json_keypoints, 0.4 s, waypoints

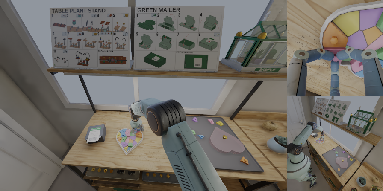R 527 303 26, 0 -1 -100, -15 99 -1, 9, tips 0 -12 132, 11 6 132, -12 6 132. Base. Camera 57 215 722, 81 5 -58, 6 -100 0
{"arm": {"points": [526.6, 303.9, 145.6, 528.9, 288.3, 25.8, 524.5, 316.9, 25.5], "thumb": [0.0, -11.6, 131.6], "index": [11.5, 5.8, 131.9], "middle": [-11.6, 5.8, 131.8]}, "base": [0.0, 0.0, 0.000]}

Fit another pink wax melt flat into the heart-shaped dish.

{"arm": {"points": [526.6, 303.9, 138.4, 528.3, 292.8, 18.5, 525.3, 312.6, 18.3], "thumb": [0.0, -7.4, 129.4], "index": [2.4, 1.9, 126.3], "middle": [-2.5, 1.9, 126.2]}, "base": [0.0, -0.2, 0.000]}
